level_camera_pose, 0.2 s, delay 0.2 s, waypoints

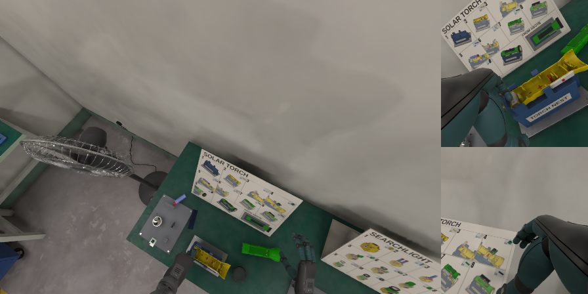R 239 765 -75, -19 64 74, 38 -65 66, 80, tips 15 -1 124, 21 94 125, 4 95 125, -12 95 122. L -128 896 -143, 2 100 3, -46 4 -89, 42, tips 15 -7 119, 15 -85 118, 6 -43 74, -10 -40 66. Base. Head 6 69. Camera 1790, 0 93 36, 100 0 0
R560691231481564574538435566080t500500500i500500500m500500500r500500500 L468724214502600503454504411042t500500500i500500500m500500500r500500500 B500500500 E500500

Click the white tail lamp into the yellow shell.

R560691231481564574539435566080 L467718214499600500454500411044i501496504m500499499
